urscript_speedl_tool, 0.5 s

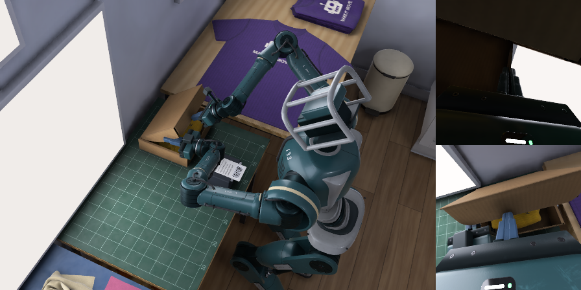R -7 1405 1211, -64 70 31, 43 0 90, 0. L -113 1457 1141, -93 12 35, -34 5 -94, 2. Base. Camera 1579, 5 79 61, 100 -6 0

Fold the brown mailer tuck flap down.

speedl(in_tool([0.019, 0.001, 0.028, 0.05, -0.05, -0.04]), a=5) # right
rq_move(255) # right
speedl(in_tool([0.000, 0.000, 0.000, 0.00, 0.00, 0.00]), a=5) # left
rq_move(255) # left
set_base([0.000, 0.000, 0.000])
